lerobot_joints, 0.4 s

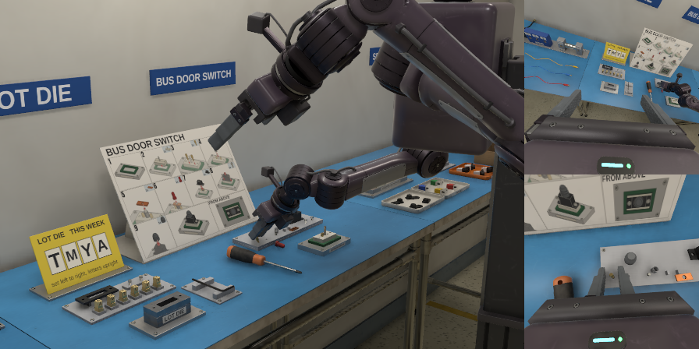R joints 13 16 -59 91 46 -64 -151, 511 -75 938, 62 -15 -77, -24 -97 0, 22. L joints 113 147 -67 132 -83 34 -99, 256 463 1328, 73 -23 -64, -16 -97 16, 110. Torso joints 919. Base. Camera -199 1287 1510, 44 -86 -26, -89 -46 0
{"right_j1.pos": 13.3, "right_j2.pos": 16.2, "right_j3.pos": -59.3, "right_j4.pos": 90.5, "right_j5.pos": 46.4, "right_j6.pos": -64.2, "right_j7.pos": -150.7, "right_grip.pos": 20, "left_j1.pos": 112.8, "left_j2.pos": 146.7, "left_j3.pos": -67.3, "left_j4.pos": 132.1, "left_j5.pos": -82.7, "left_j6.pos": 33.6, "left_j7.pos": -98.7, "left_grip.pos": 100, "t1.pos": 918.6, "forward.pos": 0.0, "left.pos": 0.0, "turn_left.pos": 0.0}

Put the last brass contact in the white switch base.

{"right_j1.pos": 14.1, "right_j2.pos": 17.3, "right_j3.pos": -60.2, "right_j4.pos": 90.5, "right_j5.pos": 43.9, "right_j6.pos": -64.9, "right_j7.pos": -147.3, "right_grip.pos": 20, "left_j1.pos": 112.8, "left_j2.pos": 146.7, "left_j3.pos": -67.3, "left_j4.pos": 132.1, "left_j5.pos": -82.8, "left_j6.pos": 33.7, "left_j7.pos": -98.8, "left_grip.pos": 100, "t1.pos": 918.3, "forward.pos": -0.1, "left.pos": 0.0, "turn_left.pos": 0.0}
